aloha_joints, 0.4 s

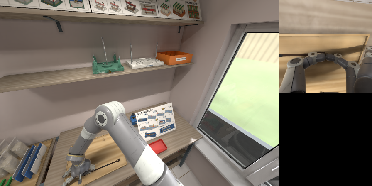R joints -27 51 29 105 -46 32 -24, 396 443 14, -1 13 -99, -8 99 13, 0, tips 0 -12 157, 30 123 158, 0 9 160, -30 124 158. Torso joints 793. Base. Camera 26 131 885, 81 -25 -53, -29 -96 0
[-0.479, 0.891, 0.499, 1.835, -0.798, 0.551, -0.415, 0.00, 0.000, -0.012, 0.157, 0.030, 0.123, 0.158, 0.000, 0.009, 0.160, -0.030, 0.124, 0.158, 0.793, 0.000, 0.000, 0.000]

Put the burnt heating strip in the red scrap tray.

[-0.475, 0.885, 0.503, 1.837, -0.795, 0.555, -0.418, 0.00, 0.000, -0.008, 0.155, 0.030, 0.110, 0.169, 0.000, -0.001, 0.155, -0.030, 0.110, 0.168, 0.793, 0.000, 0.000, 0.000]
